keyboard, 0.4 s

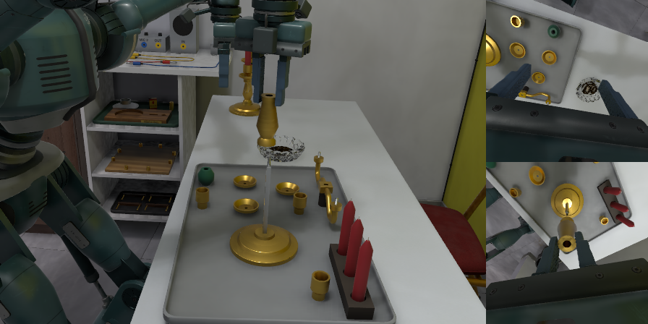R 50 212 732, 0 100 0, 92 0 -39, 27. L -35 258 1049, 0 100 0, -2 0 100, 110. Base. Camera 519, 1 41 91, 100 -4 0

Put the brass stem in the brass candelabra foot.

R> d5 f17 w6 x6
